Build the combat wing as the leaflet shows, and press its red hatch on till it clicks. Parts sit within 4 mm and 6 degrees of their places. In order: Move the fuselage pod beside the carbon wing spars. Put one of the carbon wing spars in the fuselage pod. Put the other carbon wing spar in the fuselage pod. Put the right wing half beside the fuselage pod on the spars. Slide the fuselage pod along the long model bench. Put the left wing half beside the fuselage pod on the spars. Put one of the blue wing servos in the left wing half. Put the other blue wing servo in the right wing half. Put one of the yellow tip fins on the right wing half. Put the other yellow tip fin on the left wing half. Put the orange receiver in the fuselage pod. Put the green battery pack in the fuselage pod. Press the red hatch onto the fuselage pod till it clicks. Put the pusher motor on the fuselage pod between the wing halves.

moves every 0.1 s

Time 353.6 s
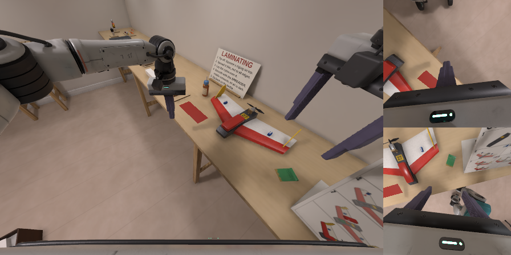C549 R564558294500600500520500402098e626516260 L477601353500600500400500498000e425525300 E500549

R501500499 B508500420
B508500419
L500500500 B508499418
B508499417
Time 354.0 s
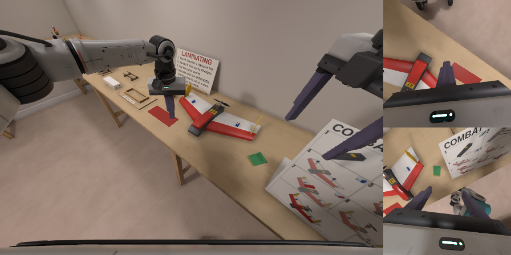C549 R564558294500600500520500402098e626516260 L478601353500600500400500498000e425525300 E500549

L501500500 B508499418
R500500500 B508500420
B508500422
B508500425
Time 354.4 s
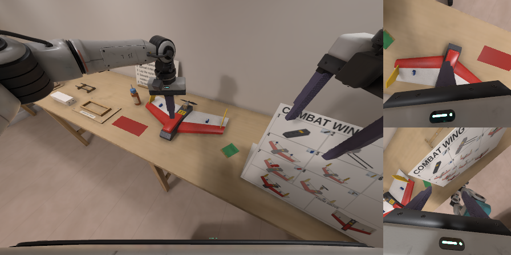C549 R564558294500600500520500402098e627516257 L478601353500600500400500498000e427525303 E500549

B507499428
B507499432
B506500436
B506500441
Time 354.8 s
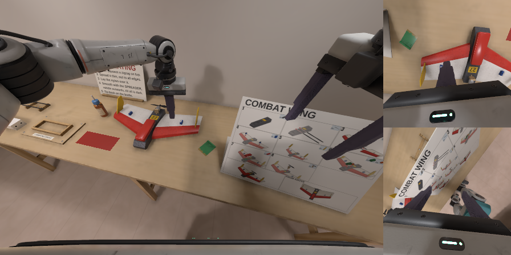C549 R564558294500600500520500402098e626516260 L478601353500600500400500498000e425525300 E500549

R499500500 L499500500 B505500447
B505500454
L499500500 B504500460
B503499467
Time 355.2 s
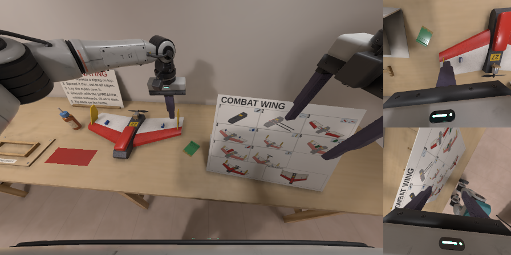C549 R564558294500600500520500402098e626516260 L477601353500600500400500498000e424525300 E500549

B503500474
R500500500 B502500481
R499500501 L499500500 B501500489
hold
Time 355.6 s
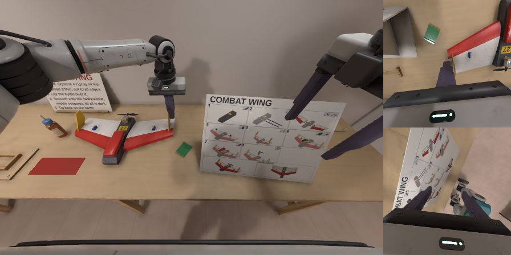C549 R564558294500600500520500402098e626516260 L477601353500600500400500498000e424525300 E500549

R499500500
L499500500
hold
hold
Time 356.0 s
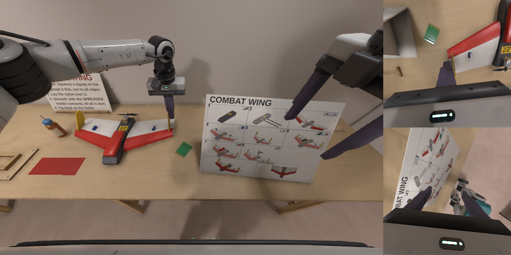C549 R564558294500600500520500402098e626516261 L477601353500600500400500498000e424525300 E500549

L501502500
L502514500
L505529501500501500500
L508542502
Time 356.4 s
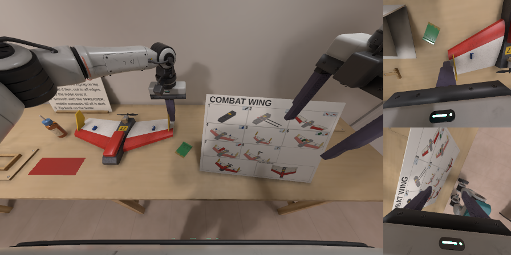C549 R564558294500600500520500402098e626516261 L478607353500600500400500499000e425528301 E500549

L509548502500501500500
L507541501
L505528501500501500500
L503515501
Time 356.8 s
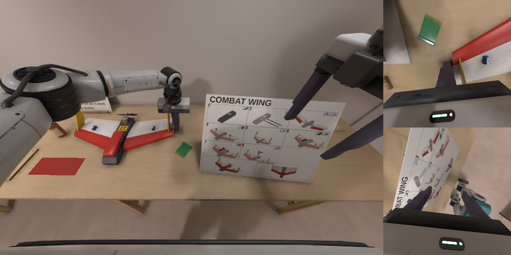C549 R564558294500600500520500402098e626516261 L481624353500600499400500500000e430538302 E500549

L501507500
hold
hold
hold
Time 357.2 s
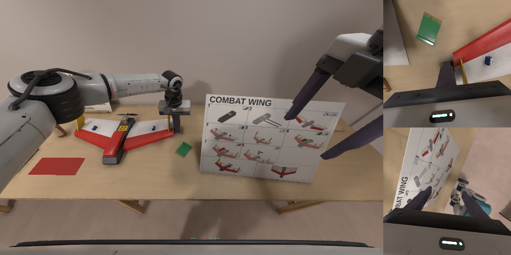C549 R564558294500600500520500402098e626516261 L481626353500600500400500500000e431539302 E500549

L495499500
L490499500501500500500
L489500501
L492500500
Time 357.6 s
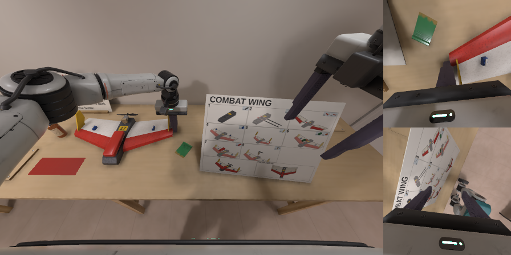C549 R564558294500600500520500402098e626516261 L478626354500600501400500500000e428538302 E500549

L495500500
L497500500
hold
hold
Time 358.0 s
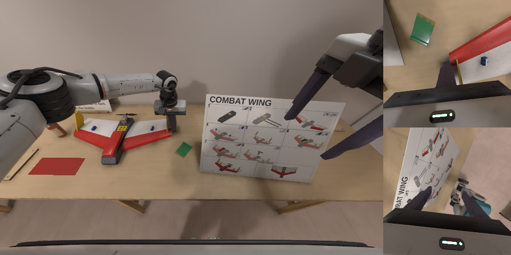C549 R564558294500600500520500402098e626516261 L477626353500600501400500500000e426538301 E500549

hold
L509496500
L516489500
L514472500
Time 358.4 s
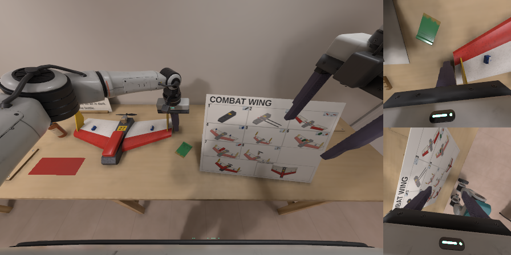C549 R564558294500600500520500402098e626516261 L480623353500600500400500500000e429537302 E500549

L506457500500500500527
L501449499
L500451499500500500540
L501461500499500500540
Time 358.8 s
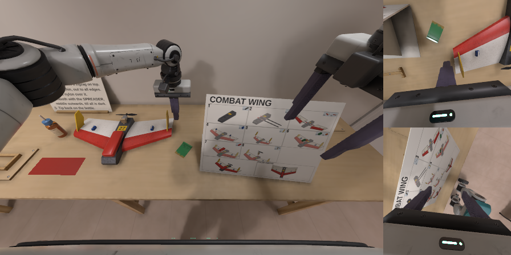C549 R564558294500600500520500402098e626516261 L482601353500600501400500500006e428527301 E500549

L500473500499500500540
L500486500500500500533
L499494500500500500500
hold
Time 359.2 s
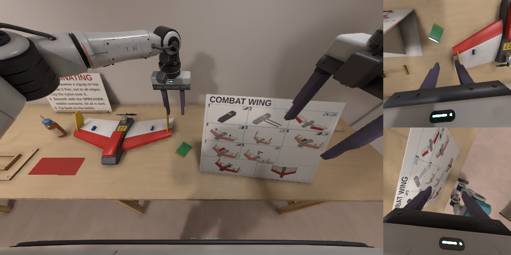C549 R564558294500600500520500402098e626516261 L482595353500600500400500500050e428523301 E500549

hold
hold
hold
hold
